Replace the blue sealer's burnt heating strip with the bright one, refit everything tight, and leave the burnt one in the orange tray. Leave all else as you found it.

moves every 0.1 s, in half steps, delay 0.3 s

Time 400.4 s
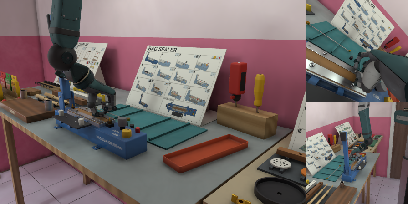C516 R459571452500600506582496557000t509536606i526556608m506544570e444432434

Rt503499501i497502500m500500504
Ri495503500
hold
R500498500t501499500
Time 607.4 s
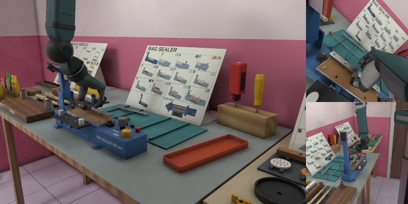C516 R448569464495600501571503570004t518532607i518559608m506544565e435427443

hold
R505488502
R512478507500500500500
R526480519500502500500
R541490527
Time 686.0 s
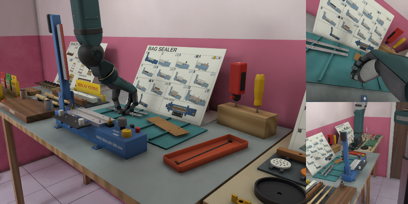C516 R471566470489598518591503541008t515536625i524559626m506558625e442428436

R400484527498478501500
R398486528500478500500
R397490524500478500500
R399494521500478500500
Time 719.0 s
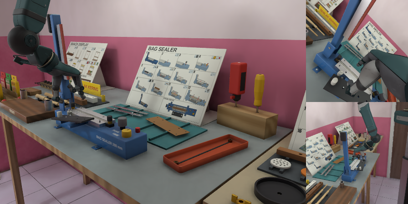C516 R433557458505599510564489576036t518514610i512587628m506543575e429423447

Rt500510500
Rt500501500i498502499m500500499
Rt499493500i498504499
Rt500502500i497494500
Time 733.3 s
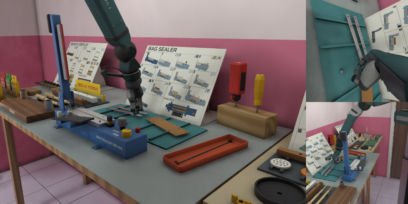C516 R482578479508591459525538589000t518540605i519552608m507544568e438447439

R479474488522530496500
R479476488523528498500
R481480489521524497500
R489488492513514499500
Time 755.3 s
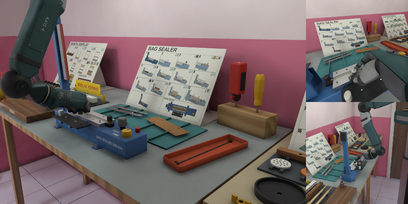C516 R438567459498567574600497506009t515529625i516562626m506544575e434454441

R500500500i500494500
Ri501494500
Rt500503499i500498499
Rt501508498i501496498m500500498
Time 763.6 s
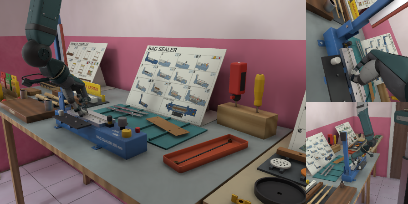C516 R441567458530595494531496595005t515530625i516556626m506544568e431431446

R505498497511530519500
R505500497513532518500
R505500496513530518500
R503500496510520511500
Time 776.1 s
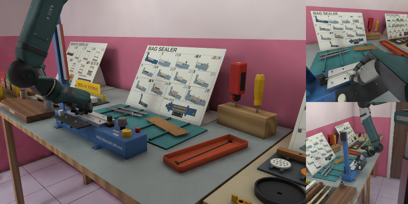C516 R440568457494577564600502508006t515530625i516558626m506543574e436446441

Rm500500497
Rm500500497
hold
R503500501m500500497
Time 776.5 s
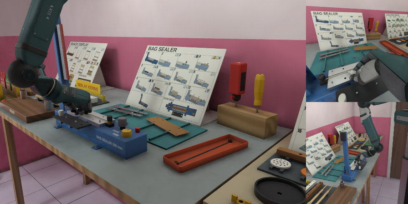C516 R440568457493577564600502508005t515531625i516560626m506543571e436446441

R503496501
R503492501
R502490499
R502488499
R500488500
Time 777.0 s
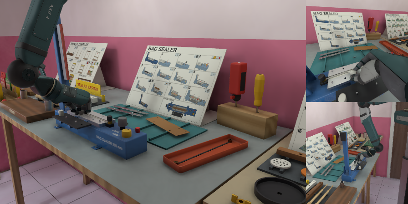C516 R440567457493577564600502508004t514532625i516559625m506544568e436446441

R500492500
hold
hold
R500496500493494499500
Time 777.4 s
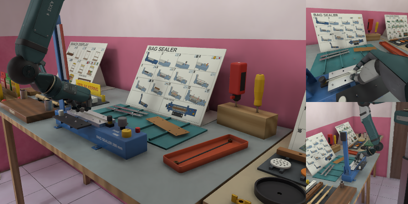C516 R440565457494577564600502508003t515533625i516559625m506544567e437443441

R501490502483488497500
R503488501476484496500
R502490499476482496500
R503490496477482493500
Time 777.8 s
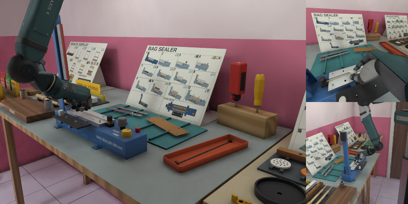C516 R440564457493579561599501510003t515533625i516559625m506544567e437440441

R502490495477480493500
R503490492477478493500
R503490492476478491500
R503492492478476491500
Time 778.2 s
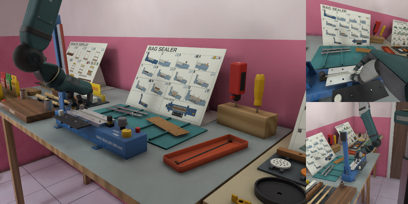C516 R441563457489587548598500521003t515533625i516559625m506544567e437434441

R502492490478476491500t500506498m500501499
R503492488479474488500
R503492488479474488500
R503494488481474487500
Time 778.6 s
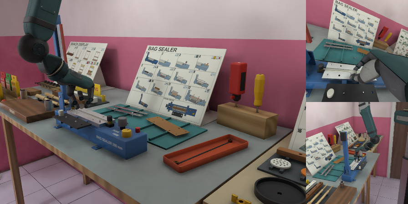C516 R441561454489594531593499536003t515533625i516559625m506544567e438427440

R502496486481474487500
R501496484482472484500
R501496484483472483500
R503498483483472482500
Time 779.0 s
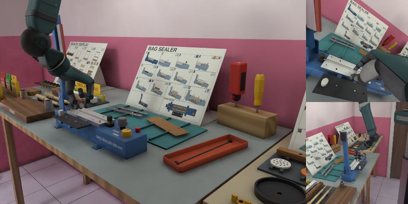C516 R442560451493599515585498553004t514533625i516559625m506545566e438423439

R503500483484472481500
R500500482484472481500
R499500483486472480500
R499500483487472477500
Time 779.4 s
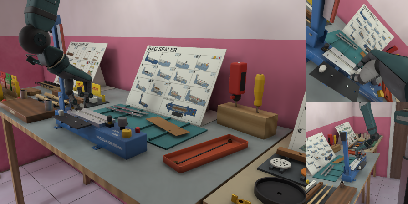C516 R443559447503600502573497569004t514533625i516559625m506545566e439422438

R500502482487472477500
R500504480486472476500
R499504483488474475500
R499506483490476474500
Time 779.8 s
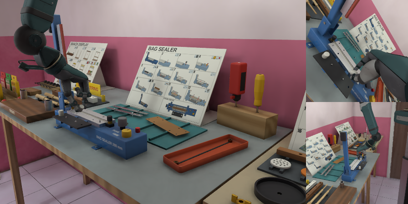C516 R443559443520598493554495584004t514533624i516559625m506545566e440424438

R499506483492476473500
R497506484492478473500
R498508486492478473500
R499508487493480470500
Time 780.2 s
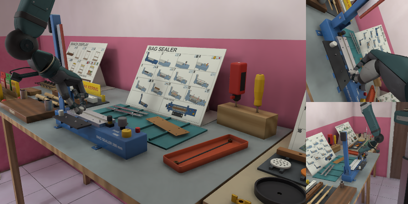C516 R444560439539592491537494593004t514533624i516559625m506545566e440431438

R499510487494480469500
R497510488494482469500
R496510491495484471500
R497510493498486472500
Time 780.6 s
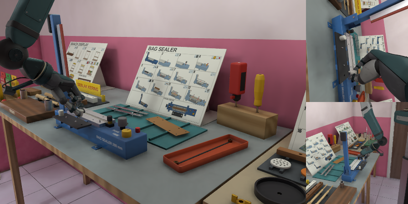C516 R444561437555583493523493597004t514533624i516559625m506545566e440437438

R497510495498488472500
R496508497499492483500
hold
R500500500
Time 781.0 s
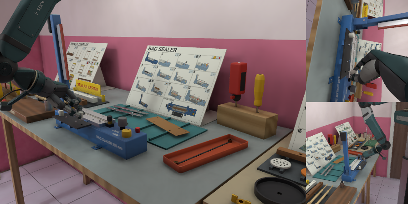C516 R444562435573568498509493599004t514533624i516559625m506545566e439450437

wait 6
R498500501
hold
hold
hold
R503504501
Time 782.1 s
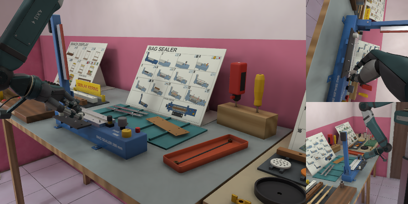C516 R444563435577564500506493600004t514533624i516559625m506545566e438452437

R503508501
R502508499
R500506500
R500504500
hold
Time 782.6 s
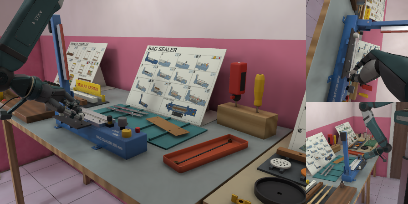C516 R444564435577564500506493600004t514533624i516559625m506545566e438453437

hold
hold
R500502500
R500504500
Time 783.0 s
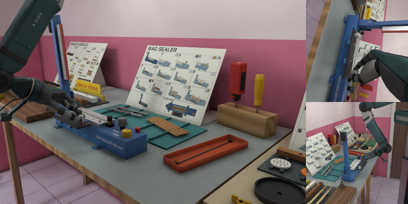C516 R444565435577564500506493600004t514533624i516559625m506545566e438454437

R500506500
R500506500
R500506500
R500504500
R500504500
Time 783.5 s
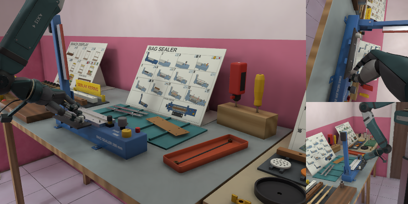C516 R444566435577564500506493600004t514533624i516559625m506545566e438454437

hold
hold
hold
Rt500503499i500497499
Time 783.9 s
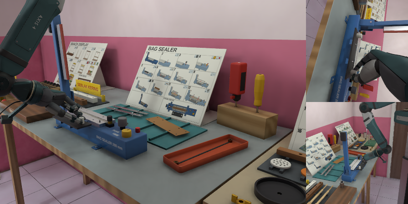C516 R444567435577564500506493600004t514533624i516559625m506545566e438455436

Rt501500500i500499500
Rt500498500i500502500
Rt500496500i500504500
Rt500494500i500506500m500500502
Rt500496500m500498504
Rt501498500i499503500m500499505
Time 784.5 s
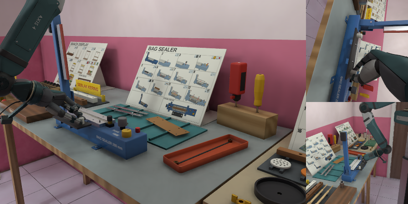C516 R444567435577564500506493600006t514531625i516561625m506545566e438455437

Rm500500505
Rm500500502
Rm500500502
Rm500500502
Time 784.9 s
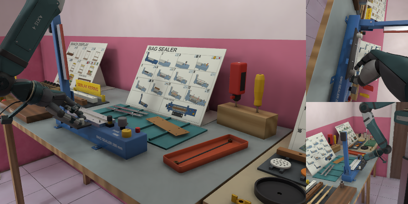C516 R444567435577564500506493600012t515527625i516566626m506543571e438455437

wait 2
R496492500
R491486500500498500500
R488482499
R487480500500496500500
R485476501
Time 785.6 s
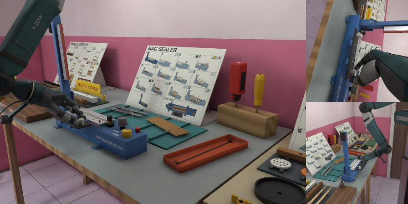C516 R444566435577564500506493600013t515527625i515566625m507543574e438455437

R485476501502496499500
R491484500
hold
R500500500
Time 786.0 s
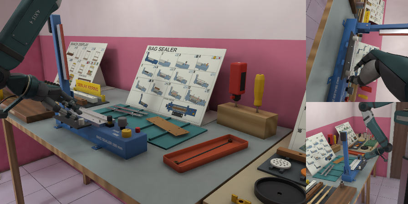C516 R441562435577564502504493600013t515527625i515566625m507543574e437452438

hold
R501498502
R510486506501504506500
R518474514504510514500
R524476518508514521500
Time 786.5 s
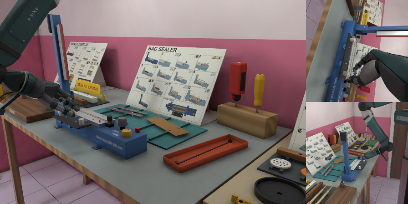C516 R440560435577564503503492600013t515527625i515566625m507543574e437451439

R526486519510518526500
R527492516511520528500
R527494516509522529500
R526494517508522527500
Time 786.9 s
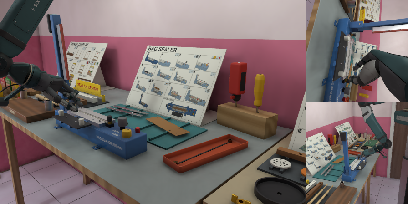C516 R443556437571570501509490599013t515527625i515566625m507543574e438443439

R526494517510522526500
R525494515510522526500
R527496514510524526500
R527496516509524524500
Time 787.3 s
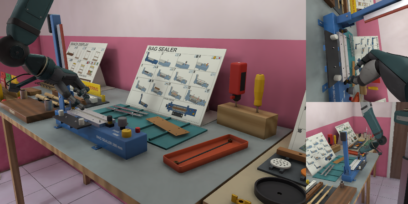C516 R448556441556583496526487596013t515527625i515566625m507543574e440433438

R527496516509524524500
R526496517507524525500
R527496516507524525500
R527496516508524523500
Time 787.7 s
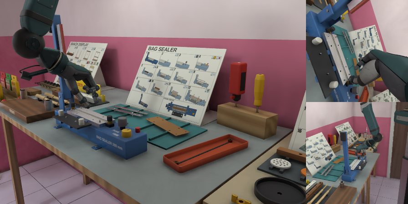C516 R453555444537593495546486588013t515527625i515566625m507543574e442423435

R527496514508526523500
R527496514508526523500
R527496514508526523500
R527496514508526521500
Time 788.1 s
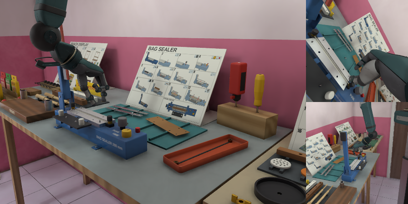C516 R457555447522597495561490579013t515527625i515566625m507543574e442418433

R523498511505524520500
R515498508503514512500
hold
hold
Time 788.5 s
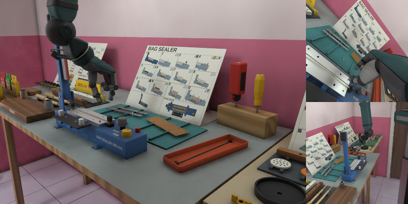C516 R462554450506600499575497566013t515527625i515566625m507543574e443414431

R499500498500500500500
hold
Rt500496500i500506501m499500504
Rt500484502i500519502m499504521
Rt500471501i505531501m498525543
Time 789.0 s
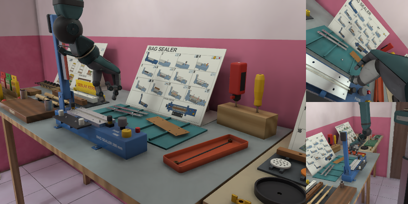C516 R464554451500600500579500561013t515527625i515566625m507543574e443413431

Rt500468499i506529499m499549546
Rt500475497i506522497m500553530
Rt500486497i505511497m502541510
Rm502522500
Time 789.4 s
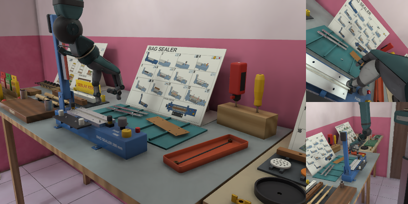C516 R464554451500600500579500561050t515507627i517590628m504553606e443413431

hold
R504500503t500506501i501494500m501494499
R524504509500502500500t500511501i501488501m500488500
R548508517500504500500t500515501i500488500m500488500
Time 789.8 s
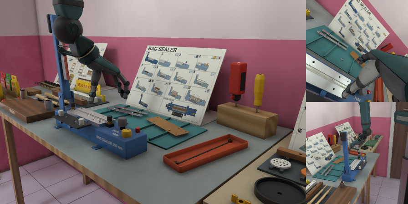C516 R464554451500600500579500561096t515488623i523604625m506605625e443413431

R575514524500506500500i500493500
R593516529500508500500t500504500i500499500
R601522532500508500500t500503500i500496500m500495500
R604526533502508499500t500503500i500498500m500498500
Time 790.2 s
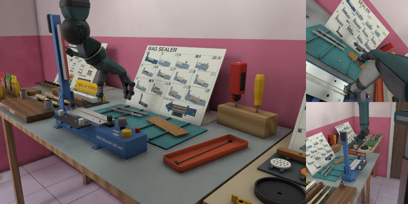C516 R470555453500600500580500559077t515501625i524592625m506594625e444414430

R603532531502508499500t500506500i500497500m500498500
R600536528504508498500t500501500m500499500
R588548527t500505500i500497500m500496500
R572560526501504497500t500499500i500499500m500498500
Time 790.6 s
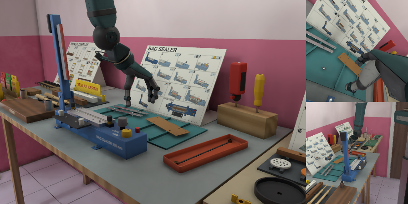C516 R491560460500600500584500555069t515505624i524589625m506590625e447422427

R545562521
R525552515501500497500t500497500
R510532506
Rt500499500
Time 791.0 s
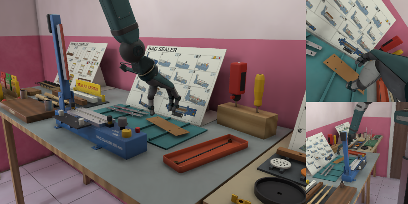C516 R508571466500600501586500552064t515508624i524587625m506588625e450438425

hold
hold
R501514502
R501526502
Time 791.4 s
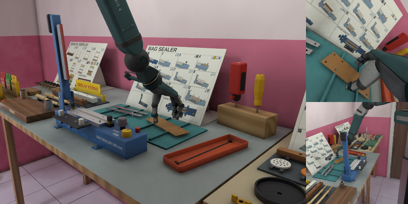C516 R510577467501600501586499552067t515506625i524588626m506588625e449448425

R499532503
R500524500
R500514500
R500504500
